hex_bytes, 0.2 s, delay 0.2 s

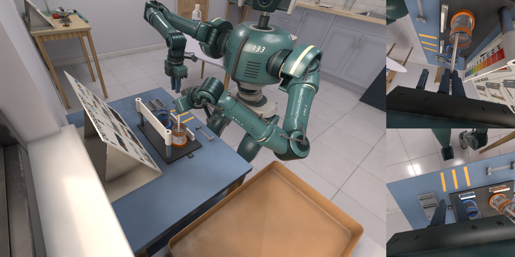R -50 454 770, 0 100 0, 60 0 -80, 22. L -24 422 579, -44 70 56, -79 0 -61, 7. Base. Camera 599, 4 67 74, 100 -7 0

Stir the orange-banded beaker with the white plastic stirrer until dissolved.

800800800800800800CBB7E3905812800800800FFF800800800
